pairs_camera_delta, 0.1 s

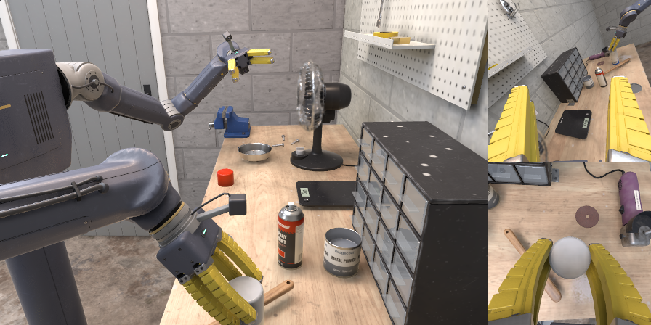R 5 208 523, 64 74 21, -15 39 -91, 54. L 30 -312 1133, 37 41 -83, -87 48 -14, 110. Camera 553, -3 -92 -39

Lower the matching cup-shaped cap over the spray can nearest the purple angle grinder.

R: position x=+0 y=+5 z=+2 rotation rx=+0.0 ry=+0.0 rz=+0.1 grip=+20 | L: position x=+0 y=+0 z=+0
